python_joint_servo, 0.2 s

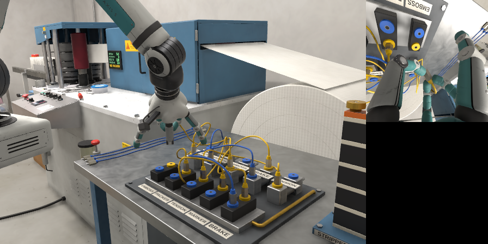R joints 59 18 123 43 49 -125, 388 -298 939, 43 29 -85, 71 48 52, 21, tips 0 -18 132, 89 -29 145, 11 15 132, -11 15 133, -90 -30 145. Torso joints 654. Base. Camera -289 -756 1189, 82 50 -26, 51 -86 -3
arm.servo_j([1.037, 0.313, 2.153, 0.753, 0.861, -2.185])
arm.gripper.move(0.021)
arm.move_thumb(0.000, -0.018, 0.132)
arm.move_index(0.089, -0.029, 0.145)
arm.move_middle(0.011, 0.015, 0.132)
arm.move_ring(-0.011, 0.015, 0.133)
arm.move_little(-0.090, -0.030, 0.145)
torso.move(0.654)
base.move(0.000, 0.000, 0.000)

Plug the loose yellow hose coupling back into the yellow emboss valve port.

arm.servo_j([1.045, 0.376, 2.153, 0.805, 0.833, -2.257])
arm.gripper.move(0.005)
arm.move_thumb(0.000, -0.012, 0.128)
arm.move_middle(0.008, 0.012, 0.130)
arm.move_ring(-0.007, 0.013, 0.131)
arm.move_little(-0.089, -0.029, 0.145)
